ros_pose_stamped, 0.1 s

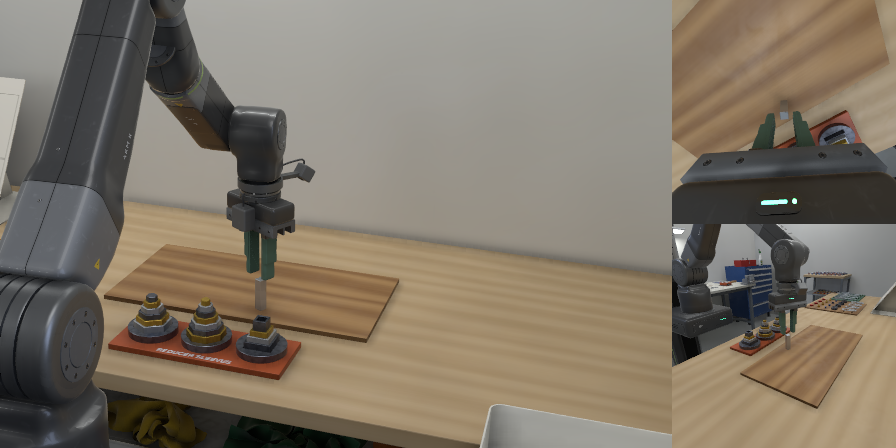R 618 -34 881, 0 0 -100, -48 -88 0, 25. Base. Camera -599 -496 1476, 90 25 -37, 28 -96 3
pose: {position: {x: 0.6177, y: -0.0343, z: 0.8807}, orientation: {x: -0.969, y: 0.246, z: 0.000, w: 0.001}}
gripper: {position: 0.0253}
base: {forward: 0.0000, left: 0.0000, turn_left: 0.000}

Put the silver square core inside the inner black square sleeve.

pose: {position: {x: 0.6175, y: -0.0349, z: 0.8793}, orientation: {x: -0.969, y: 0.246, z: 0.001, w: 0.001}}
